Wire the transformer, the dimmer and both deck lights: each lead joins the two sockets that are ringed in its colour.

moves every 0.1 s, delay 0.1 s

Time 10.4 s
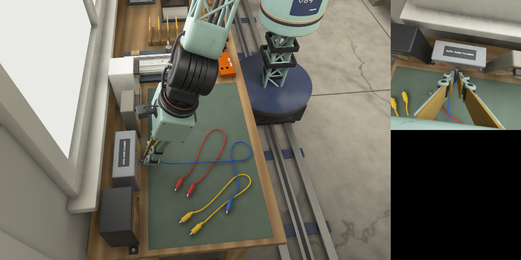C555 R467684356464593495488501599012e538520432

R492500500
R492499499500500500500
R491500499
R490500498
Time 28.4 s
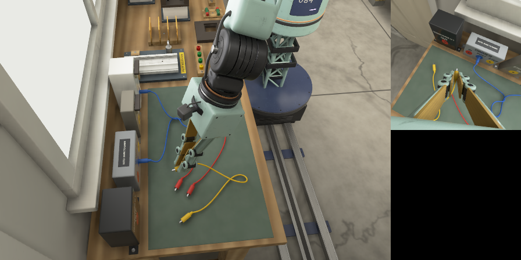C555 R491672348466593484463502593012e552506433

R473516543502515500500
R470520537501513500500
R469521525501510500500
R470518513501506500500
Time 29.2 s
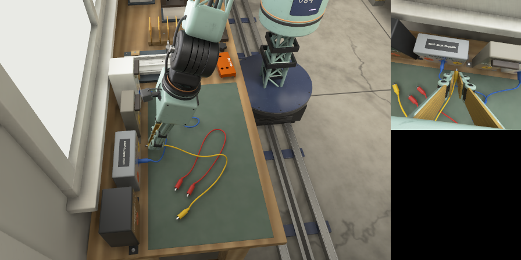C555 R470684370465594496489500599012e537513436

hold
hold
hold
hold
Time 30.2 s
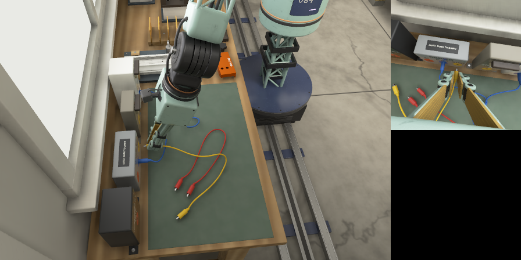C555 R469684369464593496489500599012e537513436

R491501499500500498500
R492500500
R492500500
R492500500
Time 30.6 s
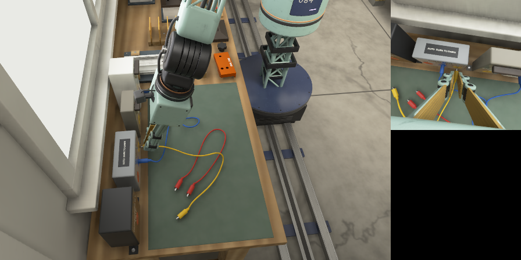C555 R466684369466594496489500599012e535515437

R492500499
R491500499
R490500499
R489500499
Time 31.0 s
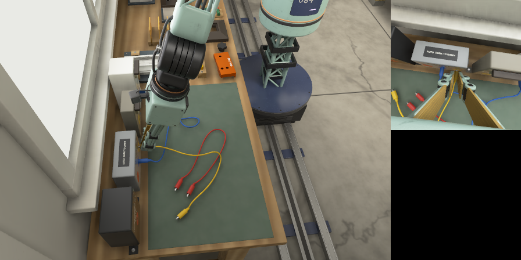C555 R464684369467594497489500599012e533515437

hold
hold
R496500499
R498500499
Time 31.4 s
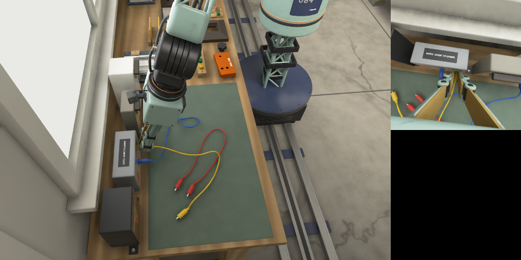C555 R463684369467594496489500599012e532516437

R499500500
R498500500
hold
hold
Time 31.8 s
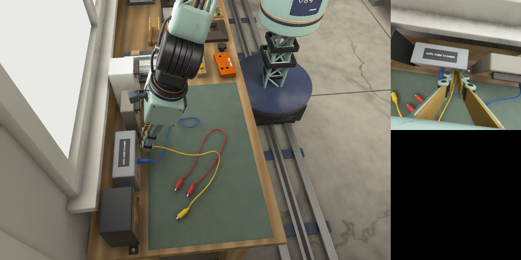C555 R463684369466594496489500599012e533516437

R499500500
R500500500500501500515
hold
hold
hold
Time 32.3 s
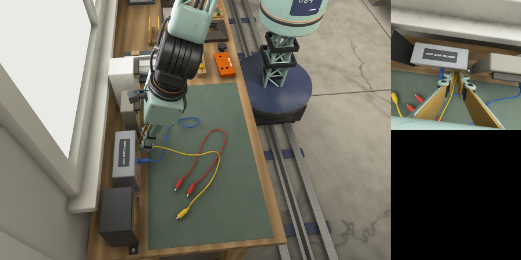C555 R463684369467594496490500600015e533516437

R501500500
hold
R501498500
R506491498
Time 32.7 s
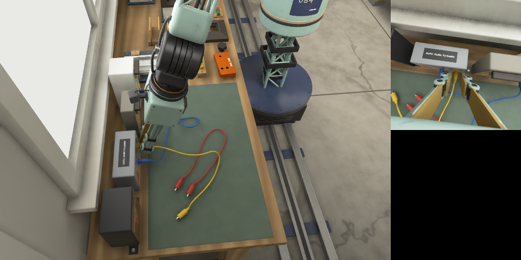C555 R463684369466594496490500600027e533516437

R513483493500499500500
R524477478500494500500
R531477464500488500500
R534483454501482501500
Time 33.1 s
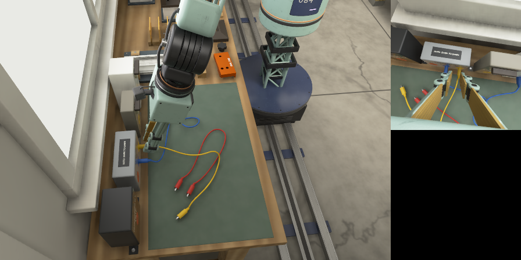C555 R469678364466594494486501599027e538511437

R533492450500477501500
R530500448500475500500
R527503448499475500500
R525508449498477500500
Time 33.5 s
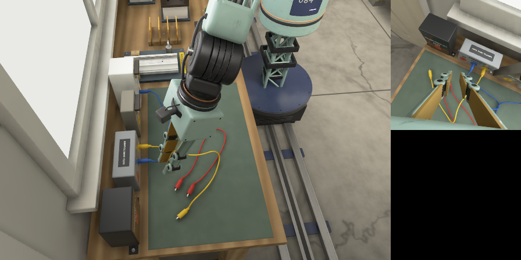C555 R483673344468594486456499590027e547512431

R521510454498481500500
R514511466498488500500
R508510479497494500500
R503506491497497499500
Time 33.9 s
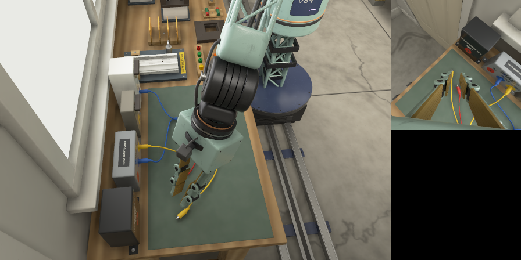C555 R492677324473594479434498575027e552521425

hold
hold
hold
hold
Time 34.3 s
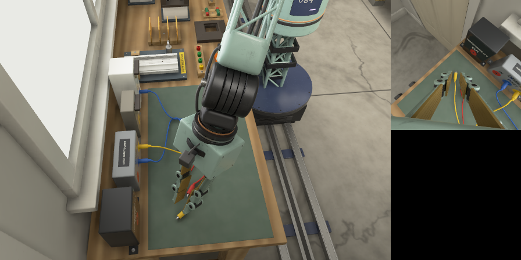C555 R493678322474594476432500573027e551522424

hold
R499500500
hold
hold
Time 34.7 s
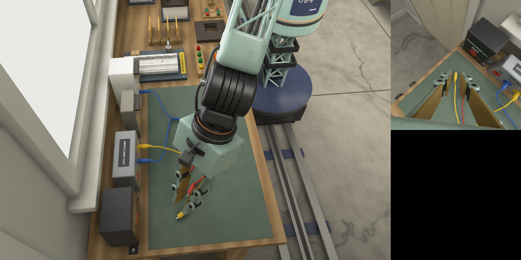C555 R493678322474593475432500573027e551522424

hold
R499505501
R499512501
R499521500
R500526500500500501500
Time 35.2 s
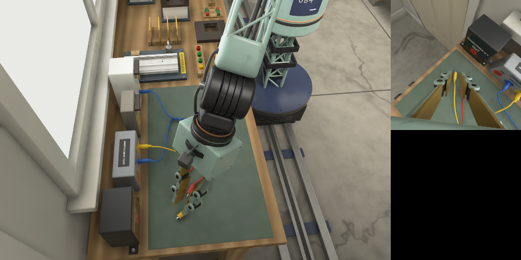C555 R493682322474594476432501573027e551524424

R500526500
R500520500
R500513500
R500509500
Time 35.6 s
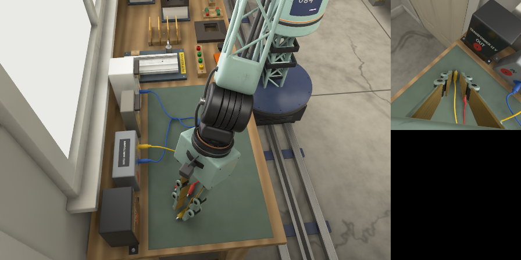C555 R493692322474593476432500573027e550531421

hold
R500501501
hold
R500500500500500500473
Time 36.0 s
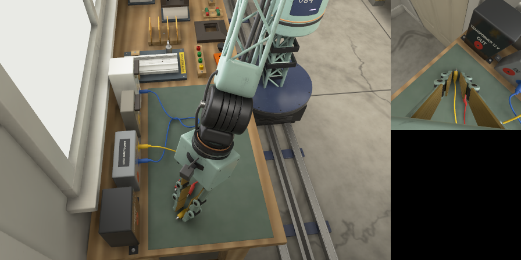C555 R493693322474593476432500573027e550533421

hold
hold
hold
hold
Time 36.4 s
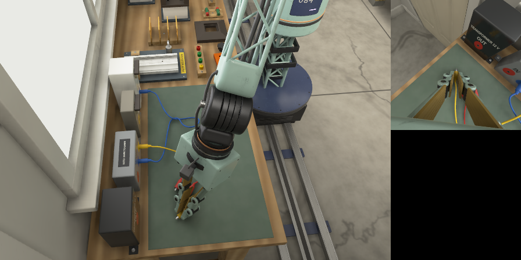C555 R493693322474593476432500573012e550532421

hold
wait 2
R500491502
R500480505
R498468516500502500500
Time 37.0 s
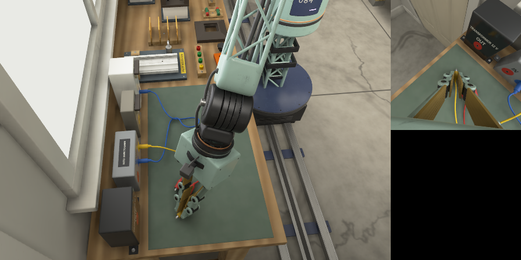C555 R493691323473593475432500573012e550531421

R496465529501505499500
R495467540501509499500
R494474546502511499500
R493483548502512499500
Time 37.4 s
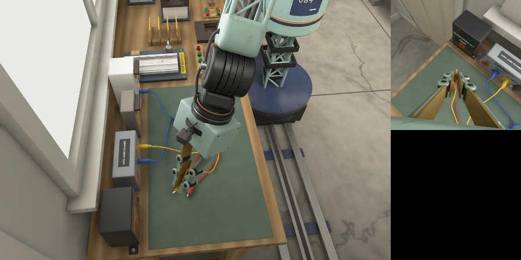C555 R491677336471593476439501579012e550515428

R492488550503514500500
R491492552503515500500
R491496553502515500500
R489500553502515500500
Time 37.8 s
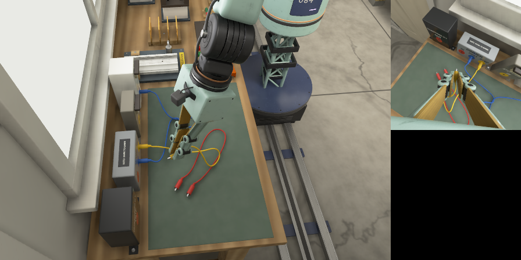C555 R488671358468593482455502589012e549502437

R488503552502515500500
R486508551503515499500
R484511549502514500500
R480517547502512500500
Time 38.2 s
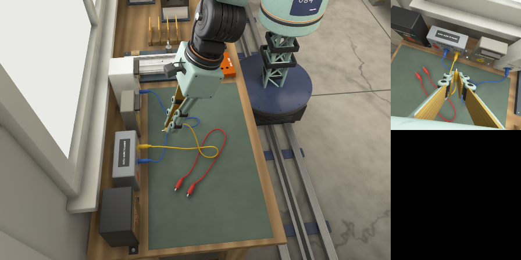C555 R482673380465593490475502597012e545496444

R476520541502510500500
R473521528502508500500
R473519516501505500500
R478513506
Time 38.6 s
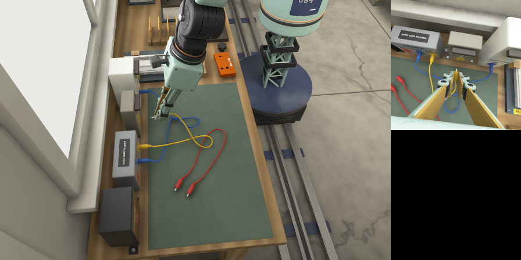C555 R472682395465594496488500599012e535499447

R485506501500501501500
R493501499
hold
hold
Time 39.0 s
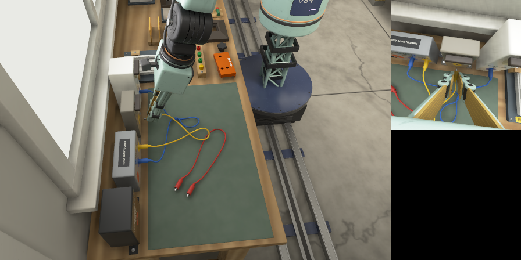C555 R466684396465593496490500599012e530503447

hold
hold
hold
R496500500501500499500
R493500499501500498500
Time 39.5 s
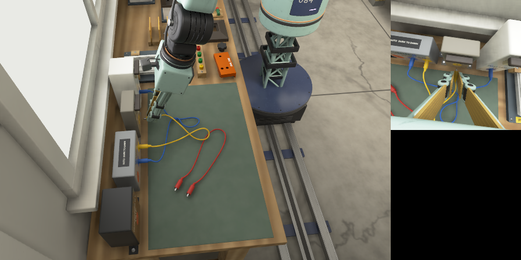C555 R466684396464593496490500599012e531503447

R492500499
R493500499499500499500
R493500499
R492500499
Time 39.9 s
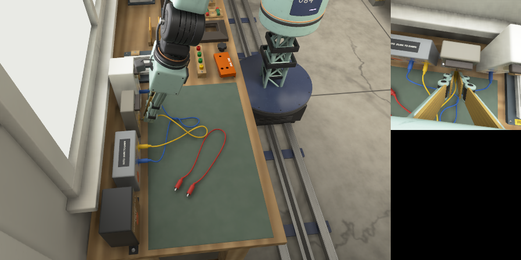C555 R463684395466594497490500599012e528504448

R492499499
R490499499
R489500499500500501500
R488500498
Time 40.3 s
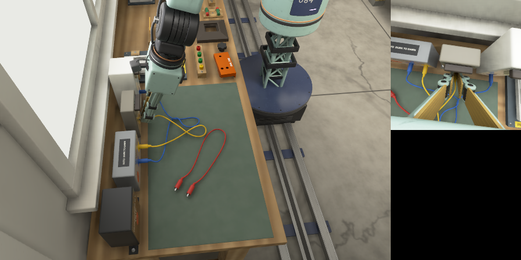C555 R461684395468595497490500599012e527505448

hold
hold
R496499499
R499499500
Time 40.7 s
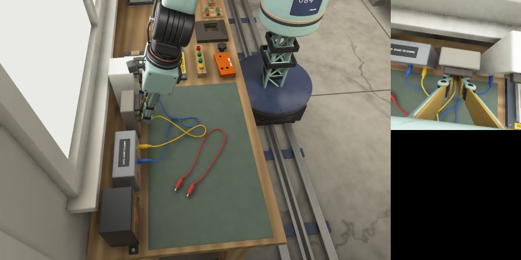C555 R460684395468595497490500599012e526505449

hold
hold
R499500500
R499501500500501502510
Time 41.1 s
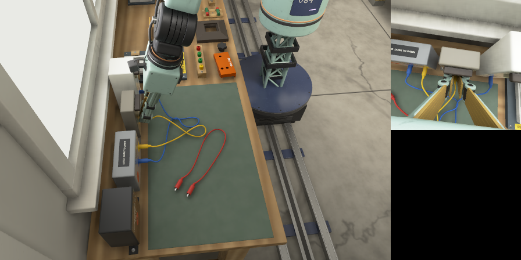C555 R460684395468595497490500599012e526505449

R500500500500500502508
hold
hold
R500501500
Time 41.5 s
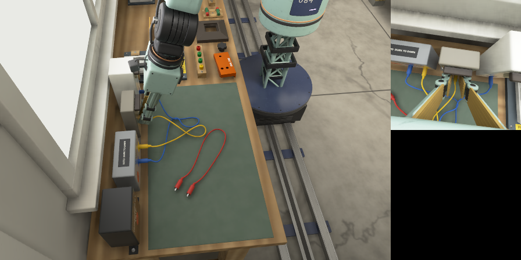C555 R460684395466594496490500599020e527505449

R505503501
R511505501
R515507502
R516507502
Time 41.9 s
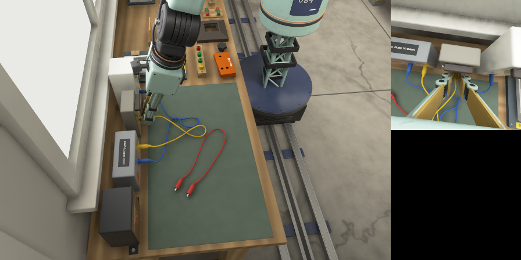C555 R462685395467594496490500599020e528505448

R512505501
R507503500
R504502501
hold
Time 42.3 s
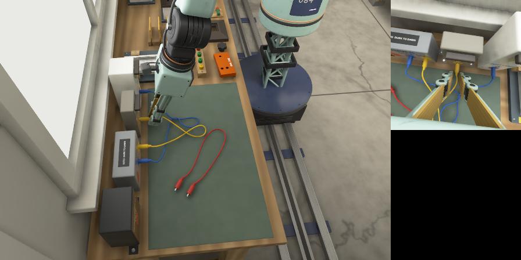C555 R467687395466594497490500599020e530505446

hold
R500500500500499500480
hold
hold
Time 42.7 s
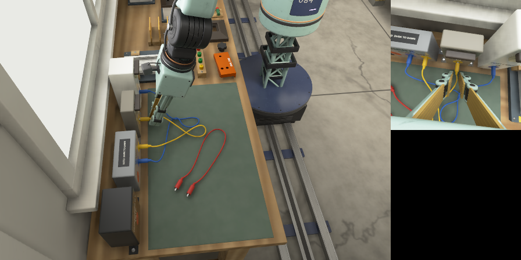C555 R468687395466594496489500599020e530505446

hold
hold
hold
hold
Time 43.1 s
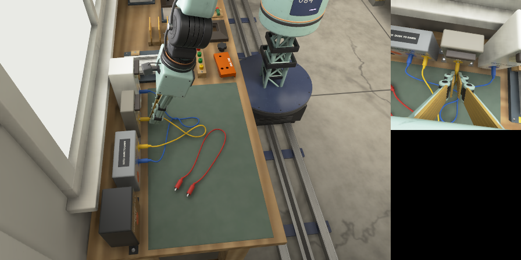C555 R468687395466594496489500599007e530505446

hold
R498500500
R496500500
R494500500
R491499499500501500500
R489499499
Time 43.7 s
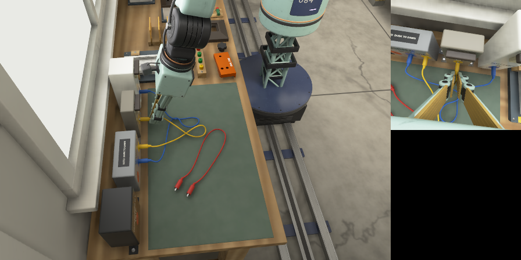C555 R468687395467594496489500599007e529505446

R488499498
R488499498
R486499498
R484499498
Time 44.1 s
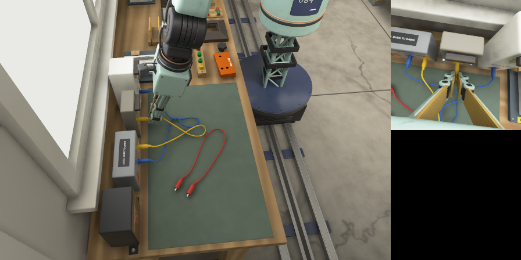C555 R467687395469595497489500599007e528506447

R499501500500500500500 B500500500
R500501500500500502500
hold
hold
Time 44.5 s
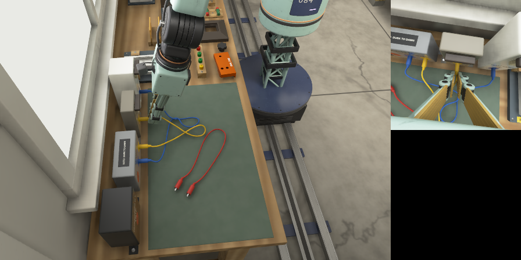C555 R466687396468595497489500599007e529505447

hold
hold
R498501501499501504500
R500500501
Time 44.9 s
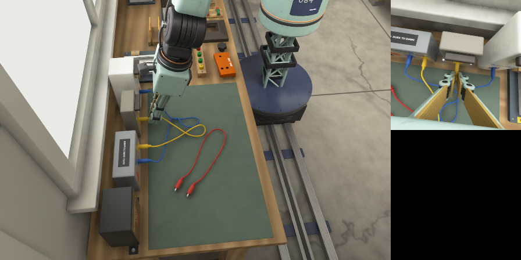C555 R467687396467594496489500599007e529505447

hold
hold
hold
hold
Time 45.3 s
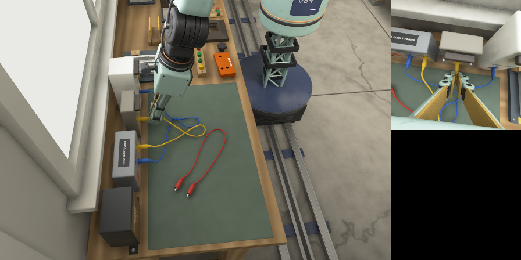C555 R467687396466594496490500599006e529505446

R500500500500500499520
hold
R500500500500500501500
hold
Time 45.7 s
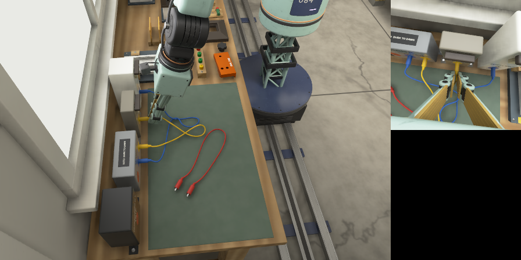C555 R467687396467594496490500599007e529505447

hold
hold
R501499499
R505492498
R511483494500499500500
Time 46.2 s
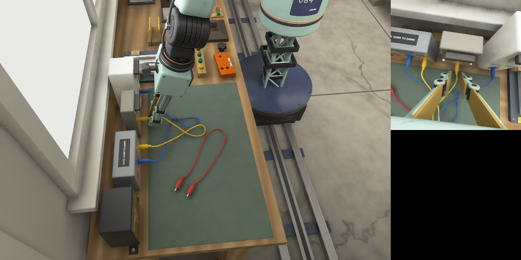C555 R467687396467594497490500599027e529505446

R519475481500493500500
R524474467500485500500
R523480459500478500500
R520487458500474500500
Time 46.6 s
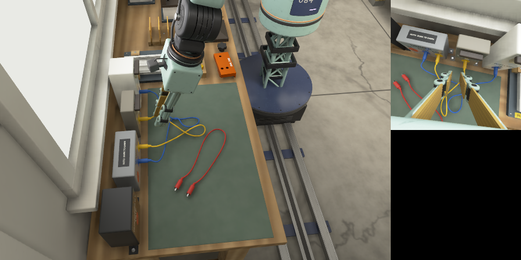C555 R474678388467594493478500598027e537498446

R515494462500475500500
R512497466499477500500
R510500470499479500500
R508501473499480499500
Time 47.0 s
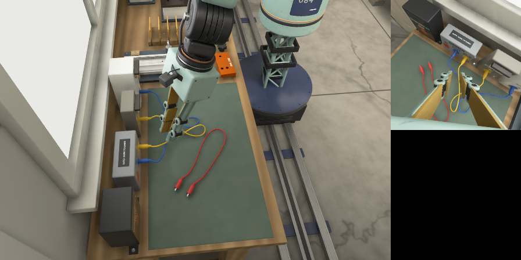C555 R482674371471594482445498584027e541498444

R507502474498482499500
R507502474498483499500
R508503473498484500500
R508505471499484500500
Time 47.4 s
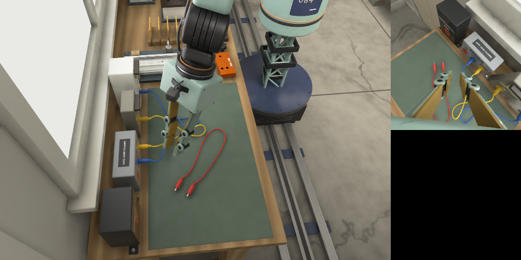C555 R485674359477594475424499565027e541501442

R508508469499484500500
R506509474499488499500
R504508482498493499500
R502505491498497500500
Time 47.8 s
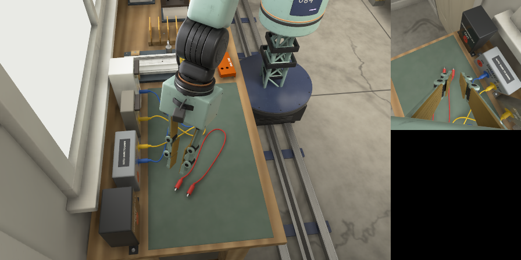C555 R488677347483594471412499548027e541507438

hold
hold
hold
R499506500
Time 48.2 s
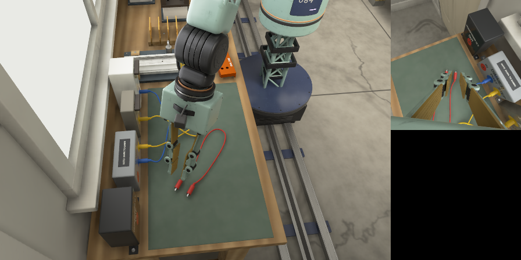C555 R489678344484594469411499545027e541509437

R499512500
R499521500
R500526500499499500500
R500526500
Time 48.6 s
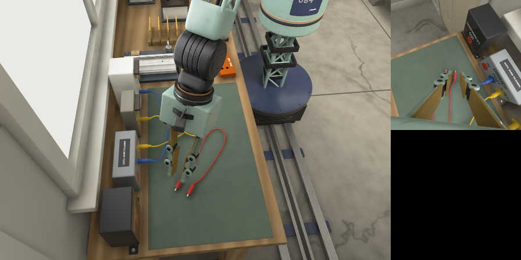C555 R489683344484594469411499545027e540512435

R500521501
R500514500
R500508500
hold
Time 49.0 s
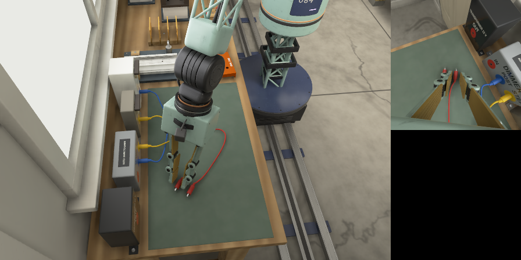C555 R488692344484594468410500545027e538519433

hold
R500501500
R500501500500500500473
hold
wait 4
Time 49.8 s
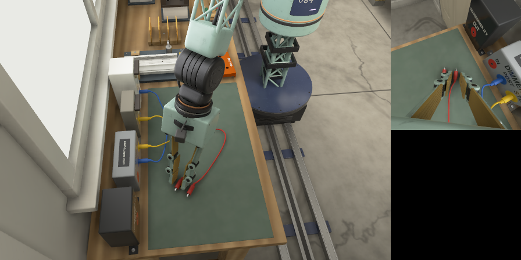C555 R489693344484593468411500545027e537520432

hold
hold
hold
hold
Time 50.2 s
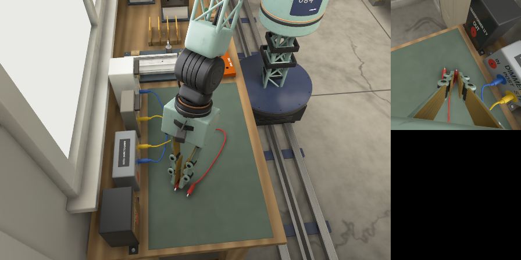C555 R489693345484593468411500545012e537520432

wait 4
R501500499
hold
hold
hold
